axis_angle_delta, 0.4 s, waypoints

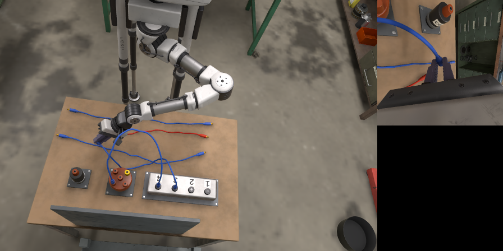R 643 -167 127, 29 -63 -72, 15 -72 68, 14. Base. Camera 1092 66 1256, -45 11 -88, -7 98 16

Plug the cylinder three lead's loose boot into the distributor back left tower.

position: 4.6 10.4 2.7; rotation: 0.56 -0.83 -0.02 32.5; gripper: 0.0
